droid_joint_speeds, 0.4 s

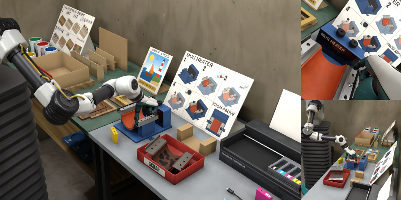R joints -11 51 97 31 -51 32, 409 -512 91, -1 0 -100, 95 -32 -1, 61, tips 15 -5 124, 14 97 125, 6 45 63, -10 43 56, -22 41 51. Torso joints 440. Base. Camera -769 -1297 952, 74 48 -48, 54 -84 0

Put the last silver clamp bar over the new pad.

[0.00, 0.00, 0.00, 0.00, 0.00, 0.00, 0.23, 0.000, -0.022, -0.003, 0.000, 0.023, -0.006, 0.000, -0.003, 0.015, 0.000, -0.003, 0.011, -0.001, -0.002, 0.007, 0.000, 0.000, 0.000, 0.000]
